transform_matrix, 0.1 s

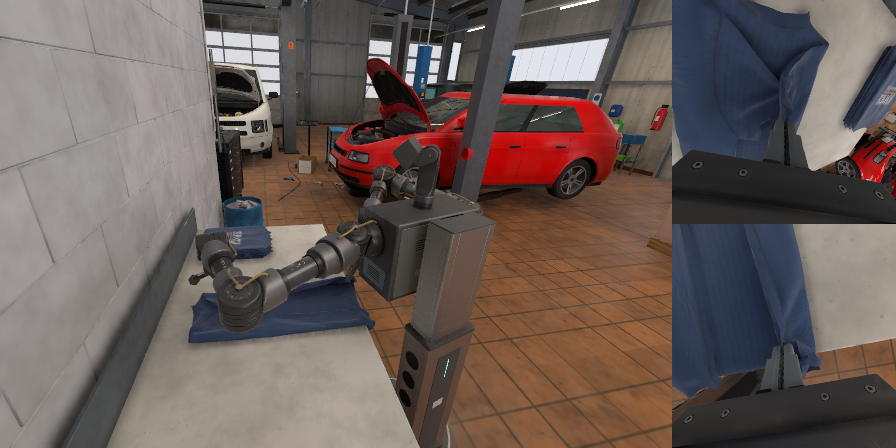R 289 117 60, 10 33 -94, 96 -28 0, 3. L 328 589 132, 46 -24 -85, 83 -23 51, 3. Base. Camera -650 736 805, 79 -46 -40, -49 -87 4
right matrix: 0.263 0.960 0.096 0.289 0.900 -0.280 0.334 0.117 0.347 -0.001 -0.938 0.060; gripper: 0.003
left matrix: 0.323 0.826 0.463 0.328 0.942 -0.235 -0.239 0.589 -0.089 0.513 -0.854 0.132; gripper: 0.003
base: 0.000 0.000 0.000

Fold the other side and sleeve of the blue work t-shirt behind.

right matrix: 0.261 0.960 0.100 0.280 0.895 -0.280 0.347 0.119 0.361 -0.001 -0.932 0.052; gripper: 0.005
left matrix: 0.325 0.814 0.481 0.306 0.941 -0.226 -0.254 0.595 -0.098 0.535 -0.839 0.109; gripper: 0.006
